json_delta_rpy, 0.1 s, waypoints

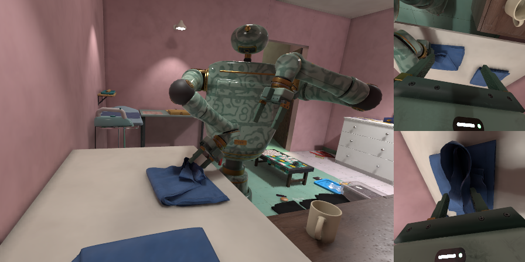R 305 -196 897, 36 -65 -67, -33 58 -75, 50. L 380 41 1113, 11 -29 -95, 94 33 1, 110. Base. Camera 1103 -141 1227, -97 -7 -22, -9 99 7

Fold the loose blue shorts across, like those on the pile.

{"right": {"position": {"x": -4.2, "y": 6.4, "z": 4.3}, "rotation": {"roll": 3.9, "pitch": 2.2, "yaw": 0.1}}, "left": {"position": {"x": 0.4, "y": 0.4, "z": 0.3}}, "base": {"forward": -0.1, "left": -0.1, "turn_left": 0.0}}
